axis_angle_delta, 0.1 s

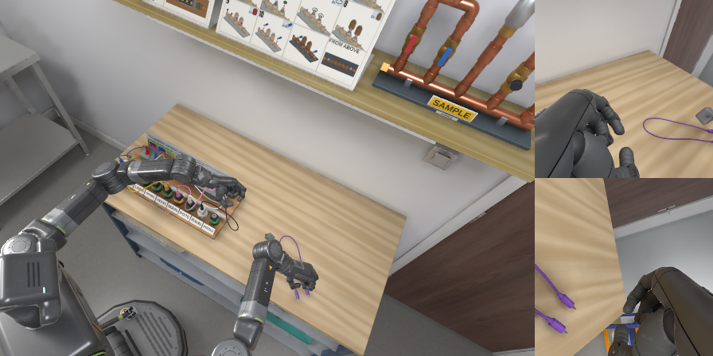R 648 -356 976, -16 -49 -86, 85 -50 13, 6, tips 18 31 106, 18 62 107, 6 43 74, -10 40 66, -21 39 59. L 627 -10 1082, -3 -68 -73, -100 4 0, 7, tips 17 -31 106, 18 -63 108, 6 -43 74, -10 -40 66, -21 -39 59. Base. Camera 291 -411 2035, 43 36 -83, 75 -65 10

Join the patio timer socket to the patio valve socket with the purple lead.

right position: 0.0 0.0 -4.6; rotation: -0.41 0.91 0.11 4.6; gripper: 0.8; thumb: 0.0 -0.1 0.0; index: 0.0 0.1 0.1; middle: 0.0 0.0 0.0; ring: 0.0 0.0 0.0; little: 0.0 0.0 0.0
left position: 0.0 0.0 -0.1; gripper: 0.7; thumb: 0.0 0.0 0.0; index: 0.0 0.0 0.0; middle: 0.0 0.0 0.0; ring: 0.0 0.0 0.0; little: 0.0 0.0 0.0
base: 0.0 0.0 0.0
